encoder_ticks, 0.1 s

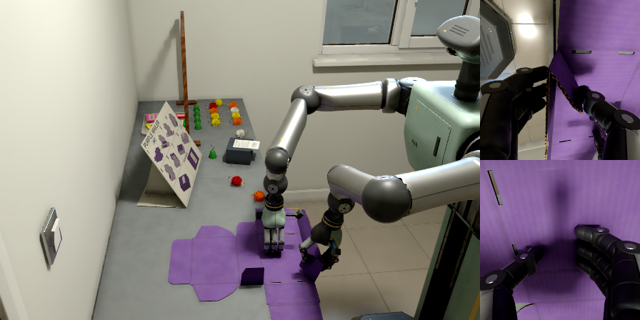R joints 87 16 -111 81 -68 0 69, 551 -75 20, 0 1 -100, 6 100 1, 39, tips 0 -29 144, 23 27 147, 0 28 147, -23 27 147. L joints 93 21 -114 118 -66 -21 1, 443 62 54, 22 -5 -98, 97 -5 22, 30, tips 0 29 145, 23 -21 146, 0 -19 147, -23 -25 147. Torso joints 748. Base. Camera 805 1051 981, -11 -86 -49, -99 12 1
3039,2231,790,2973,1276,2053,2834,39,0,-29,144,23,27,147,0,28,147,-23,27,147,3105,2291,748,3388,1295,1810,2054,30,0,29,145,23,-21,146,0,-19,147,-23,-25,147,748,0,0,2048

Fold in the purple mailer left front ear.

3026,2216,775,2952,1281,2052,2828,40,0,-29,144,23,27,147,0,29,148,-23,31,148,3097,2260,742,3367,1280,1809,2074,25,0,24,144,23,-16,146,0,-18,146,-23,-22,146,757,0,0,2048
